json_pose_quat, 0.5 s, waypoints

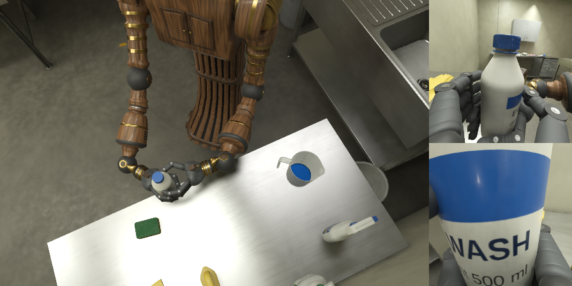R 671 122 1018, 18 98 0, 98 -18 1, 17, tips 0 -22 142, 23 13 144, 0 12 144, -23 12 144. L 658 85 1090, 64 -77 0, -77 -64 0, 64, tips 0 43 145, 23 -38 146, 0 -39 146, -23 -39 147. Camera 820 395 2191, -31 -17 -94, -36 93 -5
{"right": {"position": [0.671, 0.122, 1.018], "rotation": [0.452, -0.539, -0.456, -0.546], "gripper": 0.017, "thumb": [0.000, -0.022, 0.142], "index": [0.023, 0.013, 0.144], "middle": [0.000, 0.012, 0.144], "ring": [-0.023, 0.012, 0.144]}, "left": {"position": [0.658, 0.085, 1.090], "rotation": [0.298, 0.640, -0.300, 0.642], "gripper": 0.064, "thumb": [0.000, 0.043, 0.145], "index": [0.023, -0.038, 0.146], "middle": [0.000, -0.039, 0.146], "ring": [-0.023, -0.039, 0.147]}}

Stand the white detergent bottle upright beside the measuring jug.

{"right": {"position": [0.671, 0.122, 1.019], "rotation": [0.452, -0.540, -0.457, -0.544], "gripper": 0.029, "thumb": [0.000, -0.030, 0.143], "index": [0.023, 0.023, 0.145], "middle": [0.000, 0.022, 0.145], "ring": [-0.023, 0.022, 0.145]}, "left": {"rotation": [0.297, 0.640, -0.301, 0.641], "gripper": 0.049, "thumb": [0.000, 0.015, 0.139], "index": [0.023, -0.022, 0.144], "middle": [0.000, -0.022, 0.144], "ring": [-0.023, -0.022, 0.144]}}
